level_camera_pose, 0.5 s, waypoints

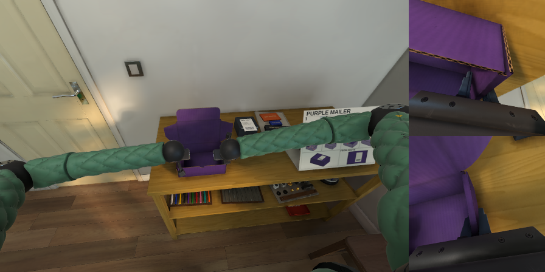R 93 638 524, -5 86 51, 99 0 10, 9. L -126 623 511, -3 84 54, -99 3 -10, 22. Camera 1462, 0 68 74, 100 0 0
R523659381495586551599500510009 L468656378497584554401503490022

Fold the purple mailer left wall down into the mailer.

R524660381494584554600500510007 L467656378494584554401500489009
